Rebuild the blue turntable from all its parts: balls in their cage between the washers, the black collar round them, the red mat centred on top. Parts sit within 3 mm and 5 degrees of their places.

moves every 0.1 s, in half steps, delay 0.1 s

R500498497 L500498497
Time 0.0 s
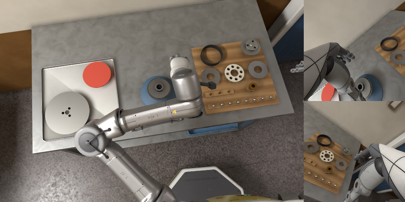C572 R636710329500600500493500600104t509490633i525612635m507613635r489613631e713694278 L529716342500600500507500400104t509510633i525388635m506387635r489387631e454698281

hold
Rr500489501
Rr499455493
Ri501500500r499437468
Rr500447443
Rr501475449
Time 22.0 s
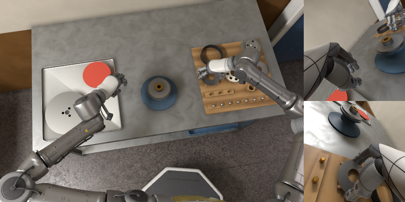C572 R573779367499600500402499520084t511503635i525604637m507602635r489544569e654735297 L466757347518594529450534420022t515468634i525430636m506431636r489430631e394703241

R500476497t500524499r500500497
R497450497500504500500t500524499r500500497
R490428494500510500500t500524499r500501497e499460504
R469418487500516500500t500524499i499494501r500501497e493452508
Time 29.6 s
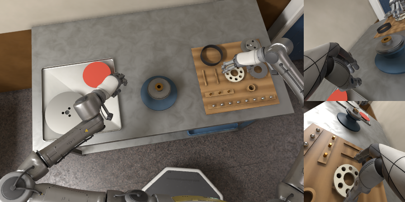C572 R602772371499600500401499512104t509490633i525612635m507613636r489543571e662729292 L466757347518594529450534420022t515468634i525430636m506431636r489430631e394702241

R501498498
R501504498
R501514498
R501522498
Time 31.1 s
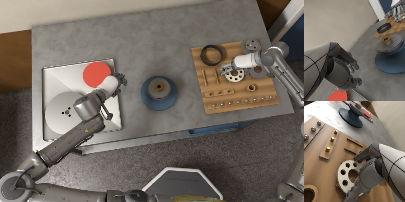C572 R602779372499600500401499512104t509490633i525611635m507612636r489543571e662733292 L466757347518594529450534420022t515468634i525430636m506431636r489430631e394702241

Ri500496500m500496500
Ri500497499m500496499
Ri500497499m500496499
Rt499495499i500501500m500495500
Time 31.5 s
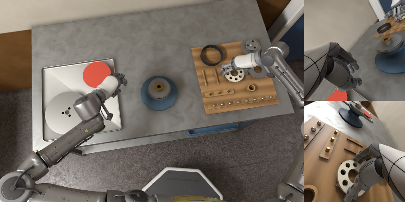C572 R602779372499600500401499512093t509495635i525603635m507605635r489543571e662733292 L466757347518594529450534420022t515468634i525430636m506431636r489430631e394702241

Rm500494501
Rm500494500
Rm500495500
Rm500495500
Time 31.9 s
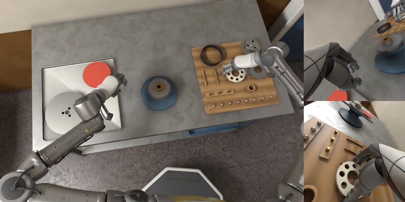C572 R602779372499600500401499512097t509489633i525605636m507599635r489543571e662733292 L466757347518594529450534420022t515468634i525430636m506431636r489430631e394702241

Rt500508502i500498500m500498500
Rt501520504i500493501m500494500r500500497
Rt501530504i500488501m500490499
R501490498t500528503i499489501m500485498r500500497
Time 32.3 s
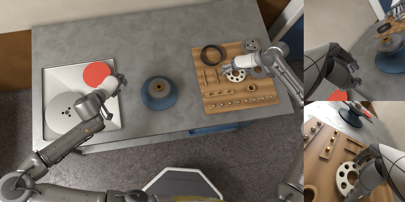C572 R602779372499600500401499512090t509494634i525601636m507600636r489543570e662733292 L466757347518594529450534420022t515468634i525430636m506431636r489430631e394702241

R501474498t500525502i499490501m500482498r500500497
R495448496500504500500t499525502r500500497e499470504
R484426491500510500500t499525502r500500497e503462500
R461418487502516501500t499525502r500501497e502460501
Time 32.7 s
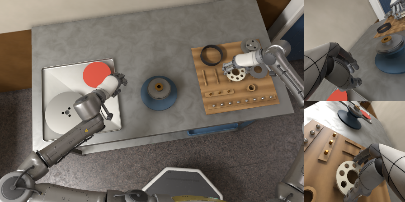C572 R602774372499600500401499513088t509495634i525599636m507600635r489543566e662730292 L466757348518594529450534420022t515468634i525430636m506431636r489430631e394703241

R432426481502520501500t499525502r500501497e493462508
R410444475500522500500t499525502r500501497
R397462472499524502500t499525502r500501497
R390478471499526502500t499525502
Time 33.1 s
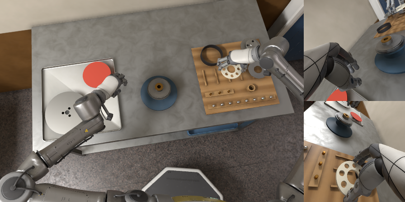C572 R586758368499600500404499528088t509495634i525599636m507600635r489545562e661721293 L466757347518594529450534420022t515468634i525430636m506431636r489430631e394703241

R389490470500528500500t499525502r500501499
R389494470502528501500t499525502r500502499
R387496468502528501500t498525502e454490529
R387494468502530501500t498525502e447486531
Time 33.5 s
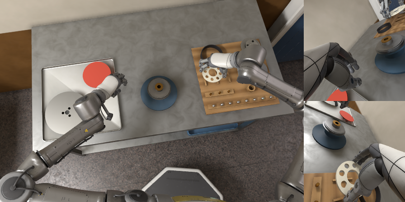C572 R563756362500600500412500547088t509495634i525599636m507600635r489546560e653719298 L466757347518594529450534420022t515468634i525430636m506431636r489430631e394703241

R389494470502530501500t498525502e436490534
R389494470502528501500t498525502e426500536
R389494470502526501500t498525502e419500535
R389494470502526501500t498525502
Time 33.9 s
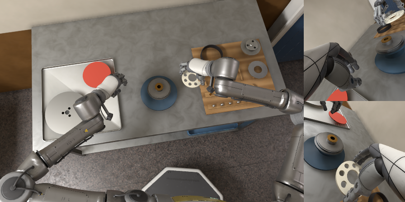C572 R539755356500600500423499564088t509495634i525599636m507600635r489547560e638717306 L466757347518594529450534420022t515468634i525430636m506431636r489430631e394703241

R389494470502524501500t498525502
R393496471502520501500t498525502
R405502473502516501500t497525502
R428510480502512501500t497525502
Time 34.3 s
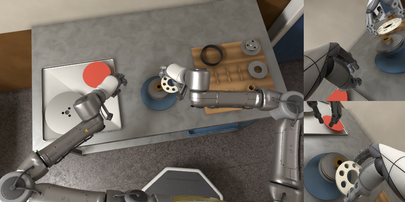C572 R516755350499600501435499576088t509495634i525599636m507600635r489547560e618716311 L465757347518594529450534420022t515468634i525430636m506431636r489430631e394703241

R460520489t497525502
R484520494t497525502
R498510496500500500500t497524502
Rt497524502i500491500
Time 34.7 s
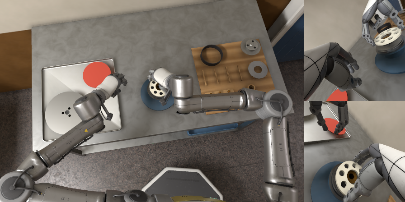C572 R508758348499600501438499578088t509495634i525599636m507600635r489547560e612718312 L466757348518594529450534420022t515468634i525430636m506431636r489430631e394703241

Rt497524502
Rt497525502
R500498500t497525502
R499498504500500503500t497525502
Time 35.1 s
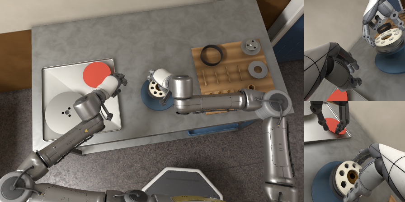C572 R508758348499600501438499579088t509495634i526599636m507600635r489547560e612718312 L465757347518594529450534420022t515468634i525430636m506431636r489430631e394703241

R498498506497500503500t497524502
R500500503t497524502
R501500498t496524502
R503502497t496524502
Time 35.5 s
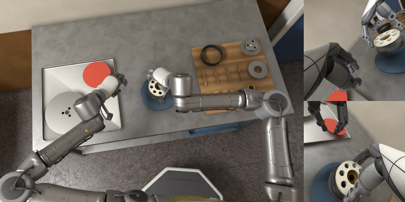C572 R507759349498600499438499579088t509495634i526599636m507600635r489547560e612719312 L466757347518594529450534420022t515468634i525430636m506431636r489430631e394703241

R503504497t496524502
R501508498t496524502
R501510498t496524502
R501512498t496524502e497504500
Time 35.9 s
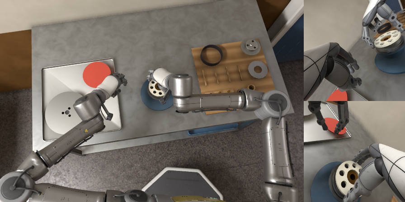C572 R507760349498600499438499579088t509495634i526599636m507600635r489547560e612720312 L466757347518594529450534420022t515468634i525430636m506431636r489430631e394703241

R503510497t496524502
R503508497t496524502
Rt496524502
Rt496524502
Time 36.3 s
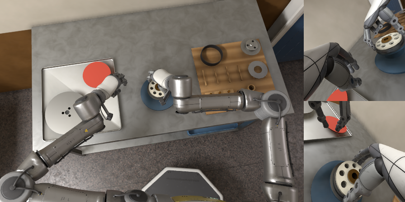C572 R507763349498600500438499579088t509495634i526599636m507600635r489547560e612721312 L466757347518594529450534420022t515468634i525430636m506431636r489430631e394703241

Rt496524502
Rt496524502
Rt496524502
R501500498t498512502i499496501m500491500
Rt500501500i500499500m500499500
Rt500499500i500501500m500501500
hold
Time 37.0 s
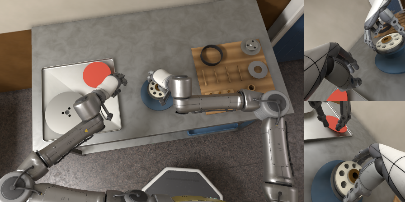C572 R507763349498600500438499579091t509493634i526599636m507600636r489547560e612721312 L466757347518594529450534420022t515468634i525430636m506431636r489430631e394703241

Ri500501500m500501500
Rt500501500i500502500m500501500
Rt500499500i500505500m500505500r500500501
Rt500498499i500507500m500512499r500498505
Ri499506500r500499505
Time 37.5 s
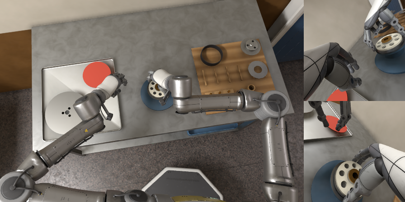C572 R507763349498600500438499579094t509492634i526603636m507603636r489547560e612721312 L466757347518594529450534420022t515468634i525430636m506431636r489430631e394703241

Ri499505500m499506500r500499506
Rt500499500i500504499r500499506
Ri500503499
Rr500498504
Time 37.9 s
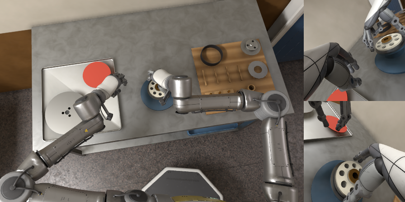C572 R507763349498600500438499579104t509490633i526610636m507613635r489545569e612721312 L466757347518594529450534420022t515468634i525430636m506431636r489430631e394703241

hold
R503488497
R503474497
R510456495
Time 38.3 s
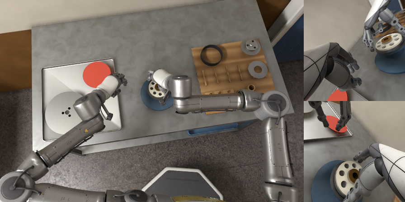C572 R507762349498600500438499579104t509490633i526610636m507613635r489543571e612720312 L466757347518594529450534420022t515468634i525430636m506431636r489430631e394703241

R526442491
R542448486
R550468485
R540486487
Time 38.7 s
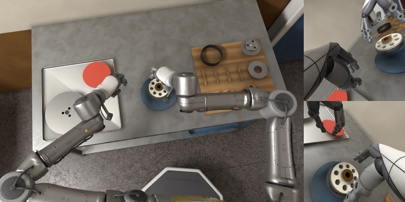C572 R513752347498600500438499579104t509490633i526610636m507613635r489543571e619715311 L466757347518594529450534420022t515468634i525430636m506431636r489430631e394703241

R521494491
R505498497
hold
hold
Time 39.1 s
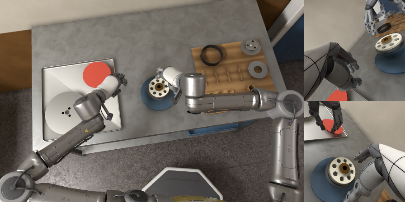C572 R517751347498600500438499579104t509490633i525610636m507613635r489543571e621715310 L465757347518594529450534420022t515468634i525430636m506431636r489430631e394703241

Rm500499500
Ri497502499m499484499
Ri494502499m498456486
Ri493502499m499441461
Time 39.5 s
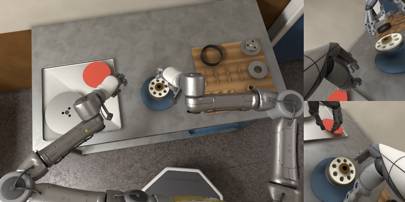C572 R517751347498600500438499579095t509490633i522610636m505593633r489543571e621714310 L466757347518594529450534420022t515468634i525430636m506431636r489430631e394703241

Ri494502499m501454449
Rm502479461
Rm501495482
hold
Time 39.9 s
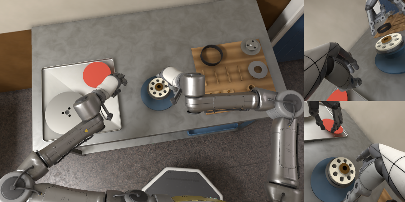C572 R517751347498600500438499579073t509490633i517612635m507547582r489543571e621714310 L466757347518594529450534420022t515468634i525430636m506431636r489430631e394703241

Ri500501500
R507498495t501505501i500497501m500500499
R519500493502502501500t502509501i500493501
R530502489500504500500t502511501i500491501
R536504489500506500500t502510500i500490500e529500494
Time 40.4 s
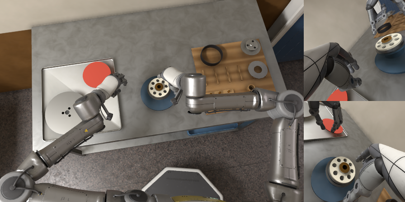C572 R519752346498600500439499579063t510497634i517606636m507547580r489543571e624715310 L465757347518594529450534420022t515468634i525430636m506431636r489430631e394703241

R542506486500508500500t502509500i500490500e535496490
R550508485500510500500t502509500i500490500e539502489
R557508483498512499500t502510500i500490500
R560506483498514499500t502510500i500490500
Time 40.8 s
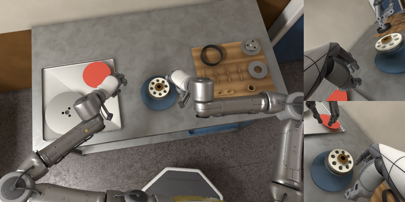C572 R527753344498600500443499582047t511507634i517594636m507547580r489543571e631715308 L466757347518594529450534420022t515468634i525430636m506431636r489430631e394703241

R562510480500516497500t502509500i500490500
R562510480500516497500t502509500i500490500
R562510480498516499500t501508500i499489500
R564510481498516499500t501507500i499494500
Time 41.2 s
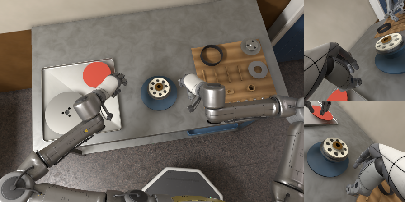C572 R541755340499600500454499589027t514520634i517580636m507547580r489543571e643717303 L466757347518594529450534420022t515468634i525430636m506431636r489430631e394703241

R564510481498518499500t500497500
R562512480500518497500t500506499i501489498m500500499r500500499
R562514480500516497500t500501500i500497500m500501500r500501500
R562518480498516499500t501504500m500500501
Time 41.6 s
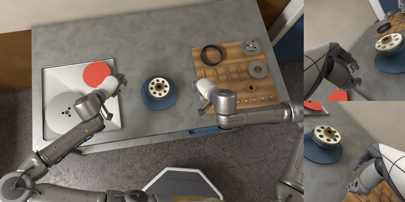C572 R552758337499600500464499593022t514523634i516574636m507547580r489543571e651718300 L466757347518594529450534420022t515468634i525430636m506431636r489430631e394703241

R560522483500516500500t500502500r500500501e543506471
R554524483500514500500e536508473
R548528484498512499500
R544532486498510499500
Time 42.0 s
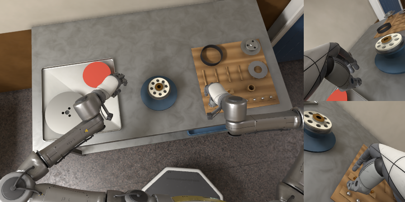C572 R566763333499600500475499597016t515527634i516573636m507547580r489543572e662721292 L466756347518594529450534420022t515468634i525430636m506431636r489430631e394703241

R536536489500508497500
R525534493
R517530493500502500500
R511528494
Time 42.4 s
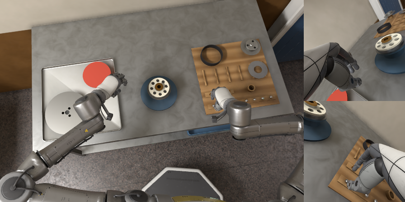C572 R572770331500600500480500598016t515528634i516573636m507547581r489543572e666726289 L466757347518594529450534420022t515468634i525430636m506431636r489430631e394703241

R507518495
R504508498
R501502498
hold
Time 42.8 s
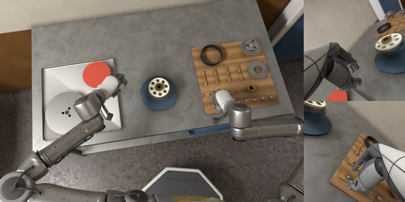C572 R573774331500600500480500598016t515528634i516573636m507547581r489543572e667728288 L466757347518594529450534420022t515468634i525430636m506431636r489430631e394703241

hold
hold
R501510498t500501500i500496499
R501520498t501504500i501493499
R501520498
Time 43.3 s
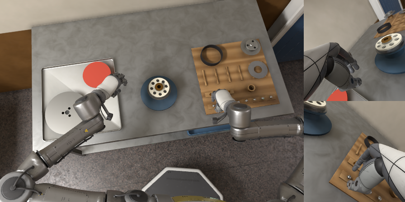C572 R573775331500600500480500598015t515528634i516571636m507547580r489543572e667729288 L466757347518594529450534420022t515468634i525430636m506431636r489430631e394703241

R501510498t500504500i500496500
R503504497t501503500i500497500
Rt500503500i500497500
R501498498t500503500i500496500
